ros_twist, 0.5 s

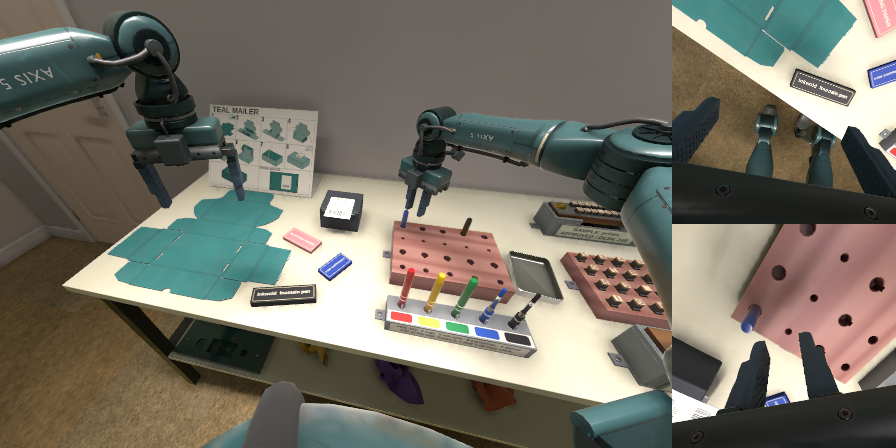R 583 -312 140, 0 0 -100, -91 -41 0, 28. L 506 139 281, 0 0 -100, 0 -100 0, 110. Base. Camera 113 -16 514, 76 -14 -64, -19 -98 0

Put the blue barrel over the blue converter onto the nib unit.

right_twist: {linear: {x: 0.064, y: 0.000, z: -0.065}, angular: {x: 0.00, y: 0.00, z: 0.56}}
right_gripper: {position: 0.028}
left_twist: {linear: {x: 0.000, y: 0.000, z: 0.000}, angular: {x: 0.00, y: 0.00, z: 0.00}}
left_gripper: {position: 0.110}
cmd_vel: {linear: {x: 0.000, y: 0.000}, angular: {z: 0.000}}
